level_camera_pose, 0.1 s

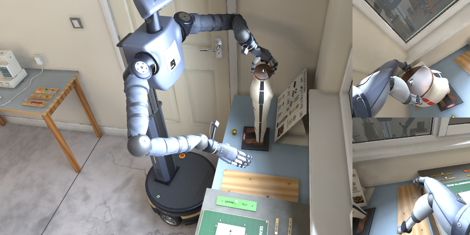R 121 1184 985, 43 76 48, 75 0 -66, 96, tips 15 -23 117, 21 117 118, 4 117 119, -13 117 115, -28 114 95. L 298 966 1320, -1 100 1, -97 -1 22, 85, tips 15 3 125, 24 -97 126, 6 -97 125, -10 -43 56, -22 -42 50. Base. Camera 1477, -10 68 73, 99 15 0
R530796496543576548575500434096t500500500i500500500m500500500r500500500l500500500 L575741580499600501403499522085t500500500i500500500m500500500r500500500l500500500 B500500500

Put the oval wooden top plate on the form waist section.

R530796496543576548575500433096r500499500 L575742580499600501403499522070t503449493i498525501m500528497
